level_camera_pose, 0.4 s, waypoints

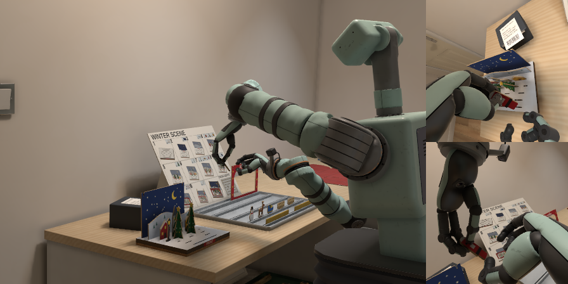R 78 300 1760, -94 33 13, 2 -31 95, 18, tips 14 18 91, 14 60 92, 5 36 62. L 59 280 1753, 26 96 -9, 95 -24 20, 0, tips 18 -54 94, 18 -62 105, 3 -62 105. Base. Camera 508, 0 13 99, 100 -4 0
R519575690406533513502469595018t500500500i500500500m500500500 L515570688526596491595476520000t500500500i500500500m500500500 B500500500

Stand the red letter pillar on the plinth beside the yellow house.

R530571689406533513503469595019t500499500 L515570688526596491595476519000t500498498i500503499 B500499500
